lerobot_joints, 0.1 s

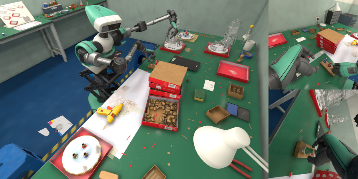R joints 102 -4 -89 99 38 -76 26, 464 223 70, 53 -19 -83, 33 94 0, 20, tips 15 22 124, 16 71 125, 6 43 74, -10 40 66, -21 39 60. L joints 101 74 -55 68 127 -92 -4, 539 400 260, -24 -62 -74, -93 37 -1, 16, tips 15 -25 124, 15 -68 126, 7 -43 74, -10 -40 66, -21 -39 60. Torso joints 117. Base. Camera 921 -846 809, -38 61 -70, 86 51 -2
{"right_j1.pos": 102.2, "right_j2.pos": -4.4, "right_j3.pos": -89.0, "right_j4.pos": 99.0, "right_j5.pos": 38.4, "right_j6.pos": -76.2, "right_j7.pos": 26.2, "right_grip.pos": 21, "right_thumb_x.pos": 15.1, "right_thumb_y.pos": 22.4, "right_thumb_z.pos": 124.2, "right_index_x.pos": 15.5, "right_index_y.pos": 71.1, "right_index_z.pos": 125.2, "right_middle_x.pos": 6.0, "right_middle_y.pos": 43.4, "right_middle_z.pos": 74.2, "right_ring_x.pos": -10.0, "right_ring_y.pos": 40.4, "right_ring_z.pos": 66.4, "right_little_x.pos": -21.4, "right_little_y.pos": 39.3, "right_little_z.pos": 59.7, "left_j1.pos": 100.7, "left_j2.pos": 73.8, "left_j3.pos": -55.1, "left_j4.pos": 68.3, "left_j5.pos": 127.0, "left_j6.pos": -91.6, "left_j7.pos": -3.6, "left_grip.pos": 16, "left_thumb_x.pos": 15.2, "left_thumb_y.pos": -25.2, "left_thumb_z.pos": 124.4, "left_index_x.pos": 15.1, "left_index_y.pos": -68.4, "left_index_z.pos": 125.5, "left_middle_x.pos": 6.5, "left_middle_y.pos": -43.3, "left_middle_z.pos": 73.9, "left_ring_x.pos": -10.0, "left_ring_y.pos": -40.0, "left_ring_z.pos": 66.1, "left_little_x.pos": -21.2, "left_little_y.pos": -38.8, "left_little_z.pos": 59.8, "t1.pos": 117.3, "forward.pos": 0.0, "left.pos": 0.0, "turn_left.pos": 0.0}

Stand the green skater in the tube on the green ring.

{"right_j1.pos": 102.1, "right_j2.pos": -4.4, "right_j3.pos": -89.1, "right_j4.pos": 98.9, "right_j5.pos": 38.4, "right_j6.pos": -76.1, "right_j7.pos": 26.1, "right_grip.pos": 20, "right_thumb_x.pos": 15.0, "right_thumb_y.pos": 22.5, "right_thumb_z.pos": 124.2, "right_index_x.pos": 15.4, "right_index_y.pos": 71.2, "right_index_z.pos": 125.2, "right_middle_x.pos": 6.0, "right_middle_y.pos": 43.4, "right_middle_z.pos": 74.2, "right_ring_x.pos": -10.1, "right_ring_y.pos": 40.5, "right_ring_z.pos": 66.3, "right_little_x.pos": -21.1, "right_little_y.pos": 39.3, "right_little_z.pos": 59.7, "left_j1.pos": 100.7, "left_j2.pos": 73.8, "left_j3.pos": -55.1, "left_j4.pos": 68.3, "left_j5.pos": 127.0, "left_j6.pos": -91.6, "left_j7.pos": -3.6, "left_grip.pos": 17, "left_thumb_x.pos": 15.4, "left_thumb_y.pos": -25.1, "left_thumb_z.pos": 124.4, "left_index_x.pos": 14.5, "left_index_y.pos": -67.6, "left_index_z.pos": 125.5, "left_middle_x.pos": 6.4, "left_middle_y.pos": -43.4, "left_middle_z.pos": 73.8, "left_ring_x.pos": -10.1, "left_ring_y.pos": -40.0, "left_ring_z.pos": 65.8, "left_little_x.pos": -21.3, "left_little_y.pos": -39.3, "left_little_z.pos": 59.5, "t1.pos": 117.3, "forward.pos": 0.0, "left.pos": -0.3, "turn_left.pos": 0.0}
